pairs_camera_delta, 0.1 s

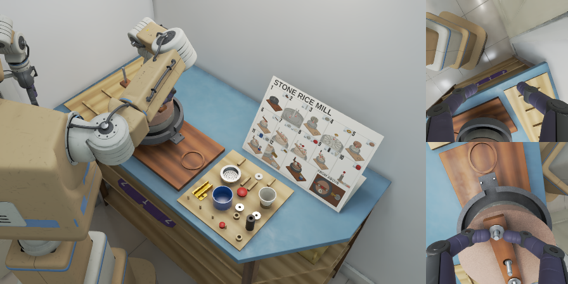R -187 -127 1454, 0 65 76, -87 37 -32, 16, tips 0 -17 130, 0 16 130. L -587 -136 1386, -1 64 77, -40 -70 59, 61, tips 0 39 146, 0 -39 146. Base. Camera 1229, 0 -64 -77

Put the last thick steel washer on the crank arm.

R: position x=+0 y=+0 z=+0 rotation rx=+0.1 ry=+0.0 rz=+0.0 grip=-15 thumb thumb_x=+0 thumb_y=+2 thumb_z=-1 index index_x=+0 index_y=-4 index_z=-2 | L: position x=+0 y=+0 z=+0 grip=+1 thumb thumb_x=+0 thumb_y=+0 thumb_z=+0 index index_x=+0 index_y=+0 index_z=+0 | base forward=+0 left=+0 turn_left=+0.0
